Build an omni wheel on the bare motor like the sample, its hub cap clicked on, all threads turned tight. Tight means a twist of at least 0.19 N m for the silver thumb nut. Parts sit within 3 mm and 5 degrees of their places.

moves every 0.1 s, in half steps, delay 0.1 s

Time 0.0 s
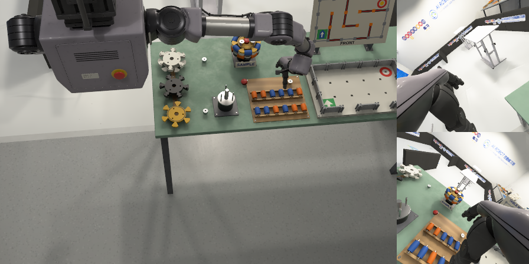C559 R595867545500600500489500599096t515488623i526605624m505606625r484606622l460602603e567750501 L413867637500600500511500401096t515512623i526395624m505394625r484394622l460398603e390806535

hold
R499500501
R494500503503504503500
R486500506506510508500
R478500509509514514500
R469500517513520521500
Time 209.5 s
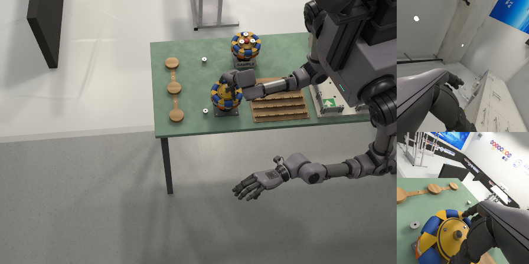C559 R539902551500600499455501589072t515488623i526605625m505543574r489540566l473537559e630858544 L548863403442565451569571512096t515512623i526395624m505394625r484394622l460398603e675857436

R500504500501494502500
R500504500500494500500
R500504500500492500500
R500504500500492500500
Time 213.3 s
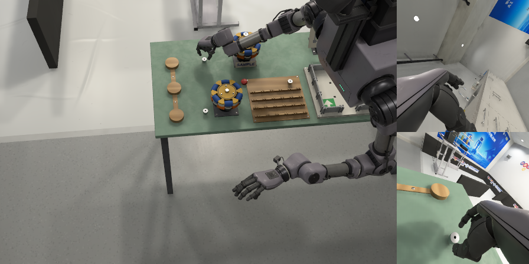C559 R512924622501600500422501563021t515521624i523571626m505544575r489540566l473538560e605840599 L549863403442565451569571512096t515512623i526395624m505394625r484394622l460398603e675857436

hold
hold
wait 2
R498514501
R499526503
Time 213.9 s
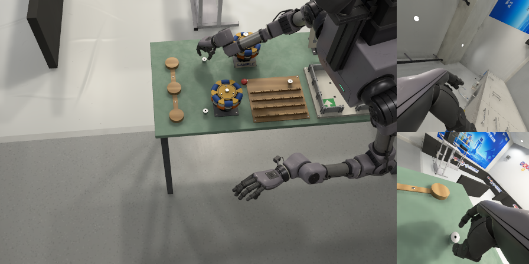C559 R512924622501600500422500563021t515521624i523572626m505544575r489540566l473538560e605840599 L549863403442565451569571512096t515512623i526395624m505394625r484394622l460398603e675857436

R498532501
R500528500
R498516501
R500506500
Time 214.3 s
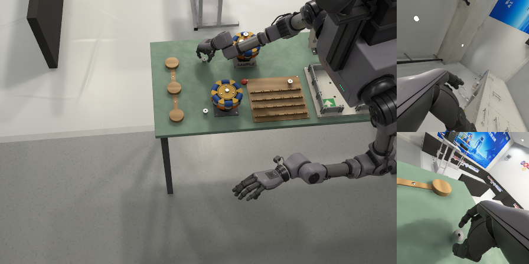C559 R512930622501600500422501563021t515521624i523572626m505544575r489540566l473538560e602843594 L549863403442565451569571512096t515512623i526395624m505394625r484394622l460398603e675857436

hold
Rt500502500i500498500
Rt500505500i500494500
Rt500508500i499491500
Ri500495500
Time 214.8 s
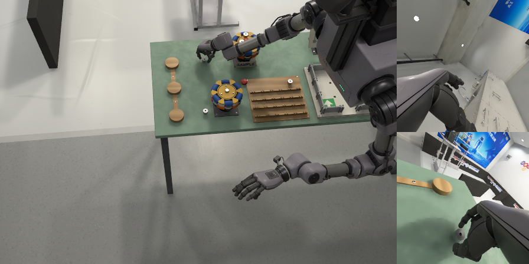C559 R512931622501600500422500563019t515523624i522570626m505544575r489540566l473538560e602844594 L549863403442565451569571512096t515512623i526395624m505394625r484394622l460398603e675857436

Ri500494500
Rt500499500i500498500
Rt500503499i499494498m500500499r500500499l500500499
Rt500508498i499491497m500500497r500500497l500500498
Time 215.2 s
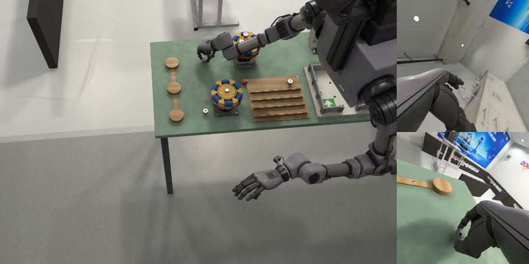C559 R512931622501600500422500563011t515528625i522564626m505544575r489540566l473538560e602844594 L549863403442565451569571512096t515512623i526395624m505394625r484394622l460398603e675857436

Rt501512497i499489496l500500497
R500498500i499491497m500500497r500500497
R500492500t502512497i499490497m500500497r500500497l500500498
R500476500m500500497l500500498
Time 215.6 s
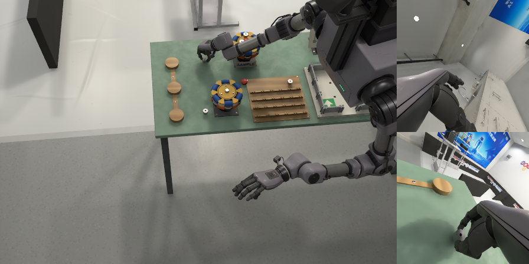C559 R512931622501600500422500563009t514529624i522562625m505544572r489540563l473538557e602844594 L549863403442565451569571512096t515512623i526395624m505394625r484394622l460398603e675857436

R500460500m500500497r500500497l500500498
R504442491500490500500m500500497r500500497l500500498
R509434476498480501500
R516438457500470500500i499489496m500500497r500501497l500501498
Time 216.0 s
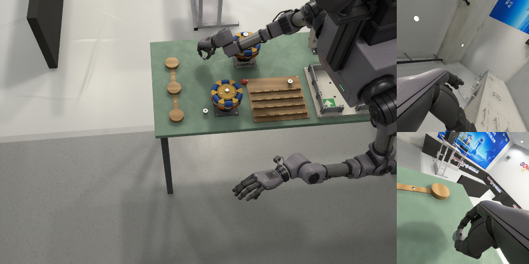C559 R512923622500600500421500561009t514529624i522562625m505544568r489540559l473538555e606839600 L548863403442565451569571512096t515512623i526395624m505394625r484394622l460398603e675857436

R521450445499464498500
R524462439499462498500m500500497l500501498
R524468439497462499500t503511497m500501498r500501499
R524476439498462501500
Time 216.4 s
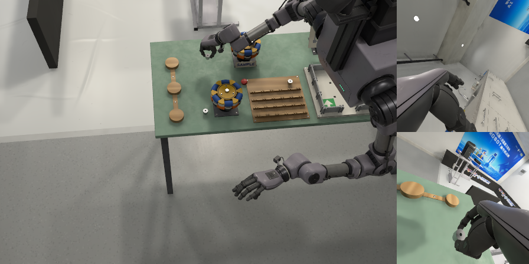C559 R516912611500600501409500541009t514529624i522562625m505544565r488541557l473539553e613829611 L548863403442565451569571512096t515512623i526395624m505394625r484394622l460398603e675857436

R524478439498462501500m500501499r500502499l500501499
R524480439499462498500
R522480440499462498500
R521480443499462498500
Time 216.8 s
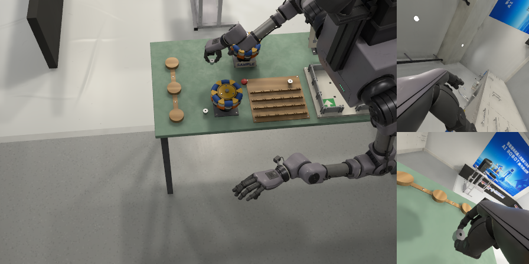C559 R521907599500600500401500515009t515529624i522562625m505545563r488543556l472539551e616823616 L549863403442565451569571512096t515512623i526395624m505394625r484394622l460398603e675857436

R522480444498462501500
R521480443498462501500
R523480442499462498500
R522478440499462498500
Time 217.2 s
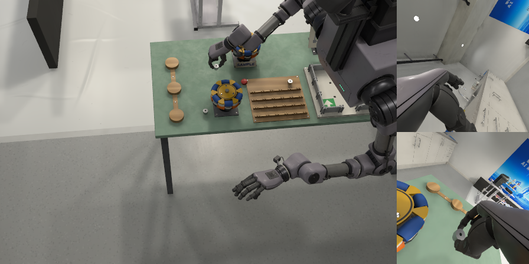C559 R526903587500600500401500488009t515529624i522562625m505545563r488543555l472540551e618819618 L549863403442565451569571512096t515512623i526395624m505394625r484394622l460398603e675857436

R522478440499464498500
R524478436498462501500
R525478433498462501500
R524480436499466498500
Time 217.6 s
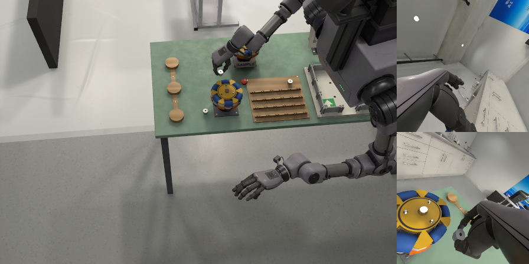C559 R530898574500600500408500462009t515529624i522562625m505545563r488543555l472540551e618816620 L549863403442565451569571512096t515512623i526395624m505394625r484394622l460398603e675857436

R523482437499468498500
R519490451499476498500
R514498466499486498500
R506502482
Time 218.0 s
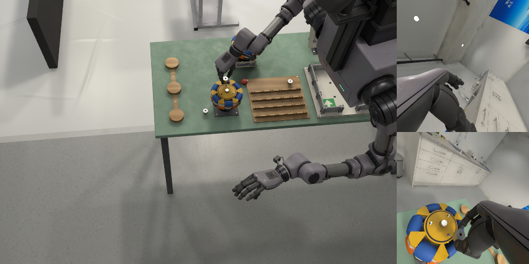C559 R535895561500600500418500442009t515529624i522562625m505545563r488543555l472540551e619820618 L549863403442565451569571512096t515512623i526395624m505394625r484394622l460398603e675857436

R501502495500498500500
R500500500
hold
hold
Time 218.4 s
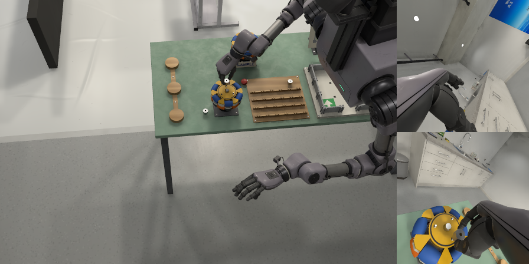C559 R536895559500600500420500440009t515529624i522562625m505545563r488543555l472540551e621822616 L549863403442565451569571512096t515512623i526395624m505394625r484394622l460398603e675857436

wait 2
R500502500
R500504500
R499506498
R499508498
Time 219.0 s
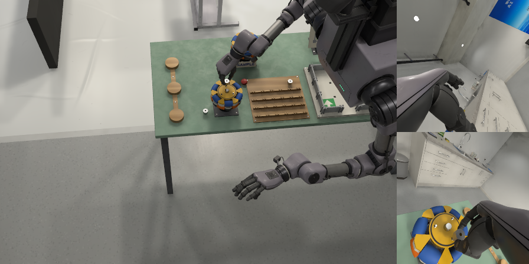C559 R536896559500600500420500440009t515529624i522562625m505545563r488543555l472540551e621823616 L549863403442565451569571512096t515512623i526395624m505394625r484394622l460398603e675857436

R500508500
R501508502
R500508500
R500510500
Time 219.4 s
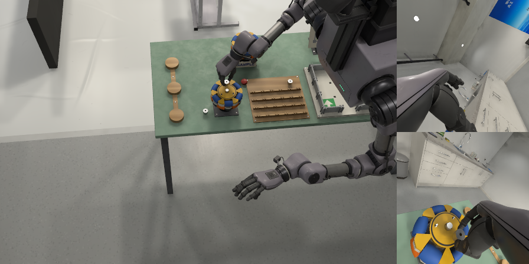C559 R536897559500600500420500440009t515529624i522562625m505545563r488543555l472540551e622825614 L549863403442565451569571512096t515512623i526395624m505394625r484394622l460398603e675857436

hold
hold
hold
hold
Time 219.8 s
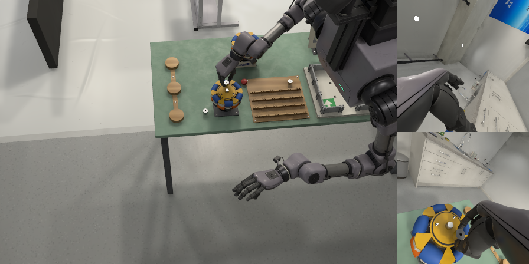C559 R536898559500600500420500440009t515529624i522562625m505545563r488543555l472540551e623826613 L549863403442565451569571512096t515512623i526395624m505394625r484394622l460398603e675857436

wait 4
R500500500498526501500
R501500502498552501500
R503502501500564500500
R501502502500566500500
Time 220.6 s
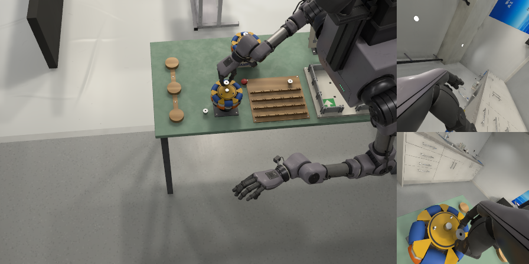C559 R536898559500600499408500461009t515529624i522562625m505545563r488543555l472540551e627830609 L549863403442565451569571512096t515512623i526395624m505394625r484394622l460398603e675857436

R501502502500564500500
R501502502503560501500t501508498i499492498
R502502499503538501500t501503499i500497499
R500500500502516499500t500499500i500501500
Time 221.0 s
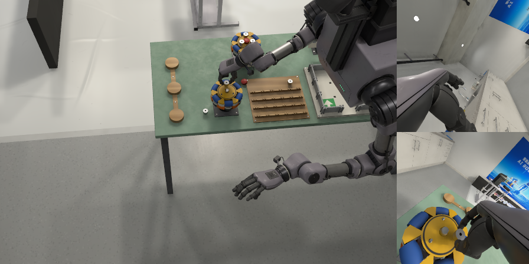C559 R536898559500600499400500503010t514529624i522562625m505545563r488543555l472540551e636842592 L549863403442565451569571512096t515512623i526395624m505394625r484394622l460398603e675857436

R499500503
Rt501499500i500501500
Rt500499500i500501500
Rt500498500i500502500
hold
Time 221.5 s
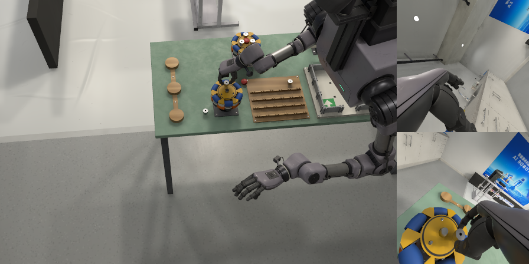C559 R537898560500600500400500506013t515527624i522565625m505545563r488543555l472540551e637844589 L549863403442565451569571512096t515512623i526395624m505394625r484394622l460398603e675857436

R501500497
R500500481i500501500m500499505r500498504l500499504
R504498467i500501500m500500506r500497506l501498505
R521498473i500501500m500500506r500498507l500498506
R534498494i500501500m500500506r500499506l500499505
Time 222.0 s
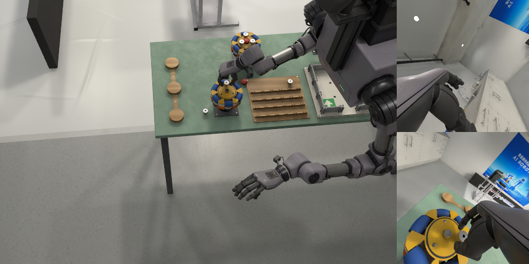C559 R537898556500600500400500506015t514526624i522566625m505544567r488541559l473538554e638847583 L548863403442565451569571512096t515512623i526395624m505394625r484394622l460398603e675857436

R519498516m500499505r500500505
R493500527m500499504
R486500534
R497500542
